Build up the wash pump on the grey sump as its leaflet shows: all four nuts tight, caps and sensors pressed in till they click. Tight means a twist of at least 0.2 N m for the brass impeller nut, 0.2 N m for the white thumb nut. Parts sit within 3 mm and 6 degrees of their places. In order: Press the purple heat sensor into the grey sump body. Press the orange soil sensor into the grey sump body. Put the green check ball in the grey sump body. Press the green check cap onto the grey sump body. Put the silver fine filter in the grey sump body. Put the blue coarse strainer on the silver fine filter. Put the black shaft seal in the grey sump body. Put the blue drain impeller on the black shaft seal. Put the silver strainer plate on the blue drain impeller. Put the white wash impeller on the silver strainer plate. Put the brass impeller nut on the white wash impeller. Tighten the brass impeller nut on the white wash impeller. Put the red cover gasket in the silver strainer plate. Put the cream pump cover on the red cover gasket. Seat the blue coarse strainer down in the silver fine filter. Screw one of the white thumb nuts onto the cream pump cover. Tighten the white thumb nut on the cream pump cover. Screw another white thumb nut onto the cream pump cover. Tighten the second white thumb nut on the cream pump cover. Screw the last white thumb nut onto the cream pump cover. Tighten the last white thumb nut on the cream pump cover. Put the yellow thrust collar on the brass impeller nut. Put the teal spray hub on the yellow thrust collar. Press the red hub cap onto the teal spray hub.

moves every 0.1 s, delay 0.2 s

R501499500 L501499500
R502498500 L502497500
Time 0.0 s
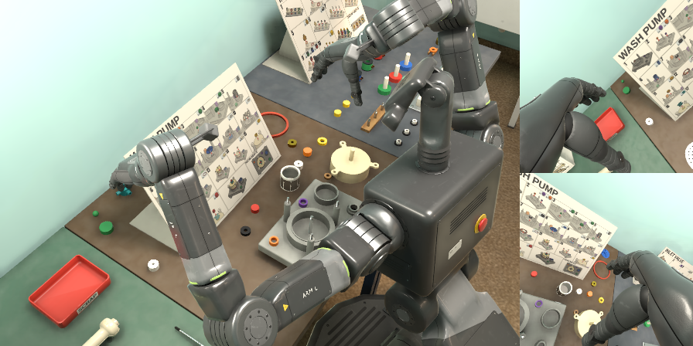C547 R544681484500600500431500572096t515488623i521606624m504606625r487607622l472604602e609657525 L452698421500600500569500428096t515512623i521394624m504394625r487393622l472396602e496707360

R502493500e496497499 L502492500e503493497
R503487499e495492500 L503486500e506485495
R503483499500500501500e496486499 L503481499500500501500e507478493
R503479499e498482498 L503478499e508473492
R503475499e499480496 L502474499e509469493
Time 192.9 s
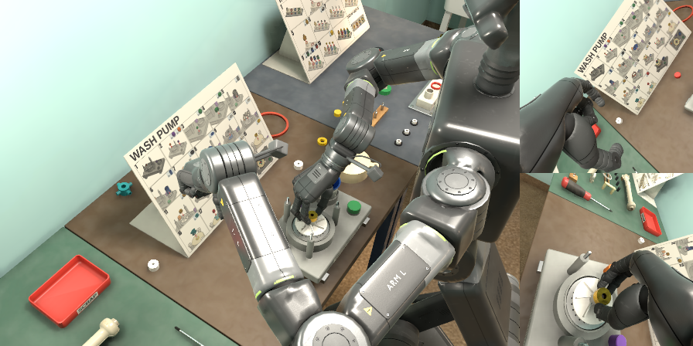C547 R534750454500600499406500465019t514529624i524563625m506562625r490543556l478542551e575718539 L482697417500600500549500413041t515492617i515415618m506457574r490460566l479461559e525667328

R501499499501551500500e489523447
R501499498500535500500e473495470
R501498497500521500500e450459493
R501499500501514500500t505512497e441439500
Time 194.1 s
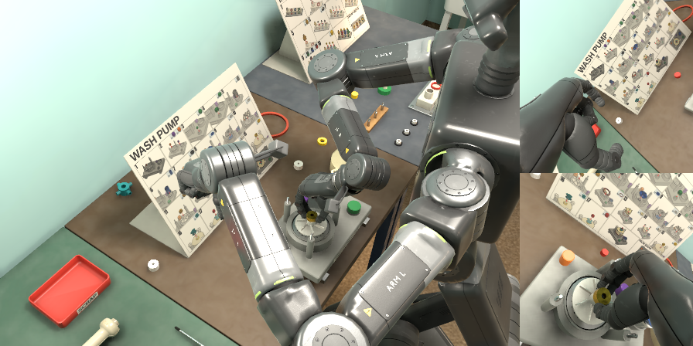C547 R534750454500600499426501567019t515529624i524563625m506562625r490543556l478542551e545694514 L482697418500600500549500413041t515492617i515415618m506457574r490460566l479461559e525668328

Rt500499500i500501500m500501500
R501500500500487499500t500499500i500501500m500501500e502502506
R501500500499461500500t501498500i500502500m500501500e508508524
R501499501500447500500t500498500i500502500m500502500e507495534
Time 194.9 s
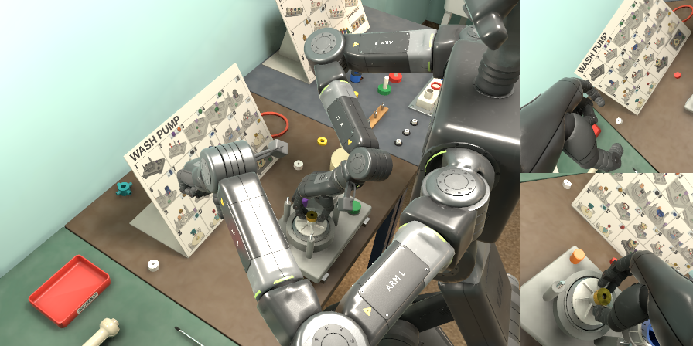C547 R534751453500600500402500520030t515524624i524569625m506569625r490543556l478541551e544680523 L482697418500600500549500413041t515492617i515415618m506457574r490460566l479461559e525668328

R501499501499444500500r500498506l501499506e514455531
R501499501499444500500r500499505
R501499501499444500500l500499504e509453511
R500498501499444500500r500500502l500500502
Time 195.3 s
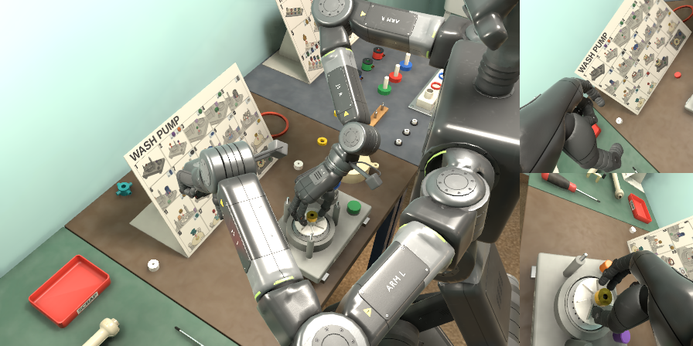C547 R535751453500600500417500444033t515523624i524571625m507571625r490540564l479539557e548662535 L482697417500600500549500413041t515492617i515415618m506457574r490460566l479461559e525668328

R500498500500444500500r500500501
R499498500500444500500
R500499500499445500500
R500498500499445499500e489488461
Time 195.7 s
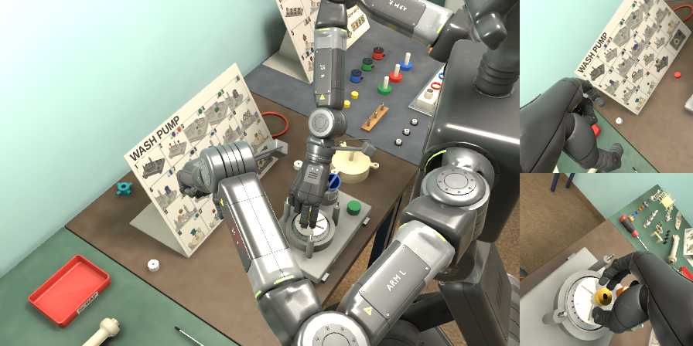C547 R535751453499600500482500402033t515522624i524571625m507571625r490540566l478539559e547642525 L482697417500600500549500413041t515492617i515415618m506457574r490460566l479461559e525668328

R501498501500444499500e489508474
R501499502501444500500e489522486
R501500501501444500500e488534489
R501500500501444500500e489540491
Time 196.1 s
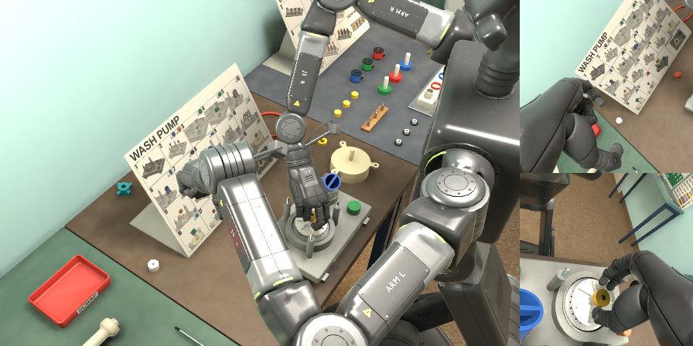C547 R535750453500600499557499418033t515522624i524571625m507571625r490540566l478539559e542643514 L482697417500600500549500413041t515492617i515415618m506457574r490460566l479461559e524668328

R501500500501446500500e490542488
R500499499500463500500e494530491
R500499499500483500500
hold
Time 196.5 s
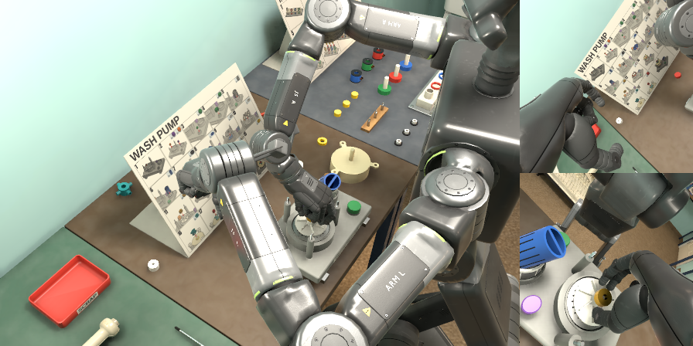C547 R534750454500600499597500475033t515522624i524571625m507571625r490540566l478539559e539658511 L482697417500600500549500413041t515492617i515415618m506457574r490460566l479461559e525667328

hold
R501499500500500500500t500501500i500498500m500498500
Rt500504500i500495500m500495500e500505501
Ri500495500m500495500
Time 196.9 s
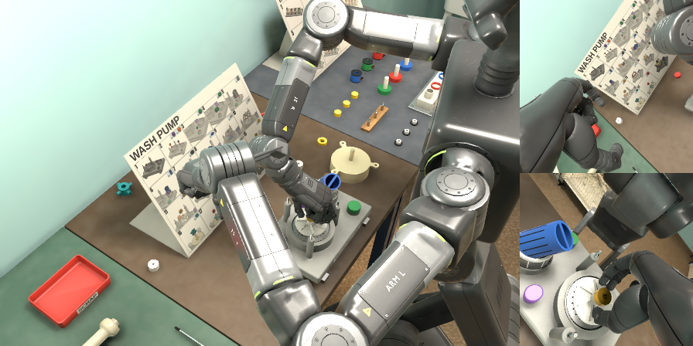C547 R534751454500600500598500478033t515523624i524570625m507570625r490540566l478539559e539658510 L482697418500600500549500413041t515492617i515415618m506457574r490460566l479461559e525667328

Rt500504500i500495500m500495500
Rt500504500i500495500m500495500
Ri500495500m500495500
R501500500500503501500t500504501i500499500m500499500e501504505
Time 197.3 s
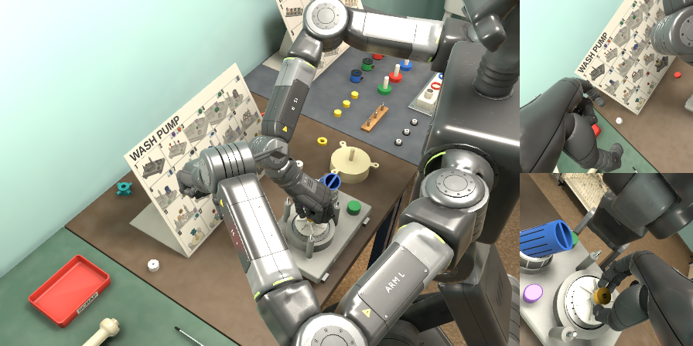C547 R534750453500600500598500478022t515527624i524565626m507564626r490540566l478539559e539659511 L482697417500600500549500413041t515492617i515415618m506457574r490460566l479461559e524668328

R501500500500522501500t501503499i499497499m500498499e507515527 Le501498499
R501500501500542500500t501508497i499495498m499496497r500500498l500500498e514517546
R501500502499554499500t501510497i499493498m499495498r500500497l501500497e519510552
R501499502499556500500t502511497e520498545
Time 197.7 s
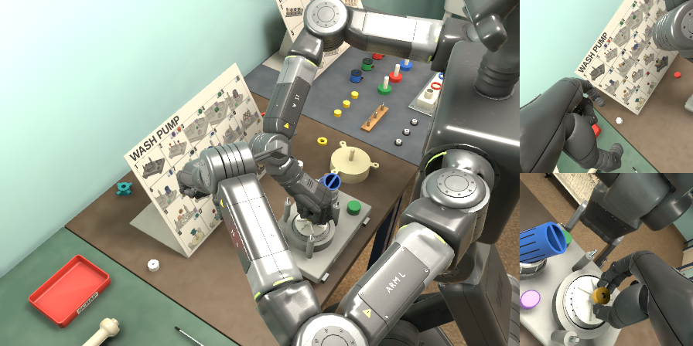C547 R534751453500600500588500452020t514528624i524564626m506563625r490540565l478539559e541664521 L482697417500600500549500413041t515492617i515415618m506457574r490460566l479461559e525667328

R502499501500557500500t503511497i499493498m500495498r500500497l501501497
R502498501500556500500r500500497
R502499500500552500500l500500498
R503498498499548500500t504511497r500500497l500500498
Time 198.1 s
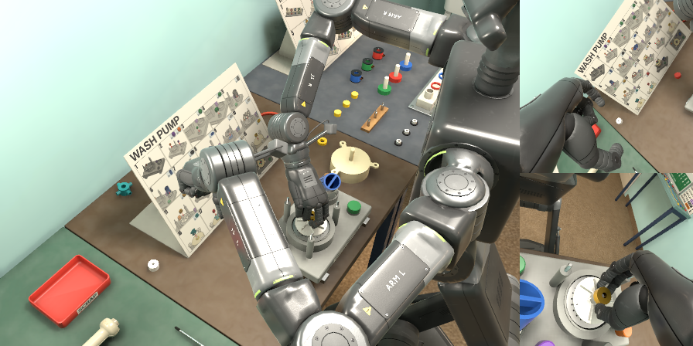C547 R534751453500600500528500404019t513529624i524563625m506562625r490540561l479540555e548658534 L482697418500600500549500413041t515492617i515415618m506457574r490460566l479461559e525667328

R503498499499541500500e491442447
R502498500499533500500t505512497r500501497l500501498e494464459
R501499501501527501500e497485478
R502499502501524501500
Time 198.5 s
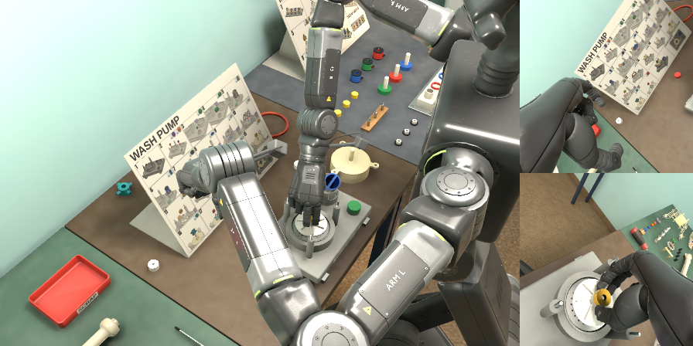C547 R534751453501600499470499405019t513527624i524561625m506561624r490540558l479540553e546638519 L481697417500600500549500413041t515492617i515415618m506457574r490460566l479461559e525667327

R502499502501524500500t506514497i499497499m500498500r500501499l500501499e498497490
R502499500500533500500e495505493
R501499499500544500500i498494498m500496499r499501499l500501499e493521502
R502499499501552500500e491542511
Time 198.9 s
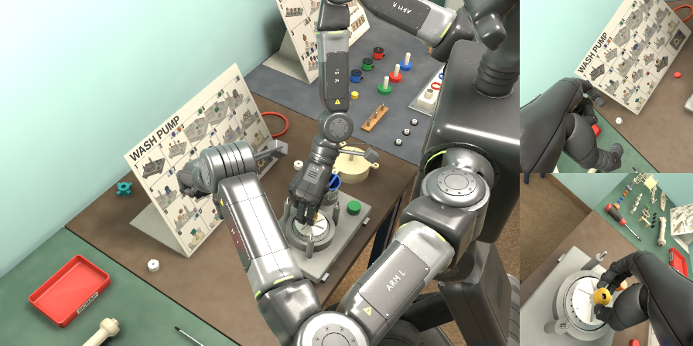C547 R534751453500600498436499423019t514528624i524562625m506561625r490542557l478542552e545638516 L482697418500600500549500413041t515492617i515415618m506457574r490460566l479461559e525667328

R502499500501556500500t504513497i499496499m500497499r500501499e491564515
R502499500501556499500m500498499e495584512
R502499499501556499500t504514496e500595503
R502500500501556499500e502584486
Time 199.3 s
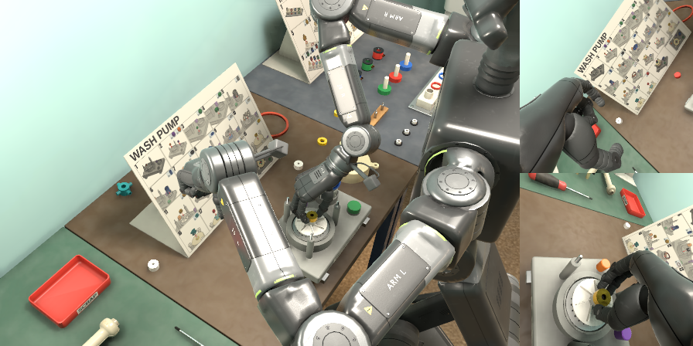C547 R534751453499600499401499488019t514527624i523562625m506561625r490542556l478542551e542661522 L482697418500600500549500413041t515492617i515415618m506457574r490460566l479461559e525667327

R502499499501557500500e503569472
R502499499501556500500e502548466
R502499499500556500500t503511497e494514462
R501499499500541500500t501505499i500497499m500498499e491493470
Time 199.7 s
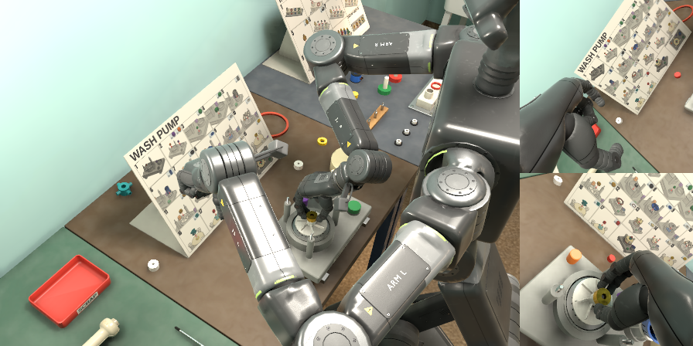C547 R534751454500600499422500562019t515529624i523563625m506562625r490543556l478542551e543689514 L482697417500600500549500413041t515492617i515415618m506457574r490460566l479461559e525667327

Rt500499500i500499500m500499500
R501500500500489499500t500498500i500501500m500501500e501500503
R501500500500463499500t501498500i499502500e507507521
R501500500500448500500t501497500m500502499e507496532
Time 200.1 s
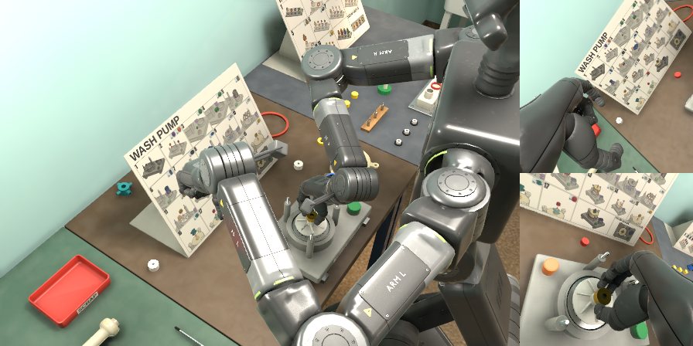C547 R534751453500600499444500583022t514527624i524564626m506564626r490543556l478542551e541688508 L482697417500600500549500413041t515492617i515415618m506457574r490460566l479461559e525667328

R501499500500444501500t500496500i500503500m500503500
R501499500500444501500t500496500i500506500m500507500r500500503l501498502e502459535
R501499501500444501500t500498500m500505500r500499504l500499503e505451535
R501499501500443500500i500503500r500498507l501498506
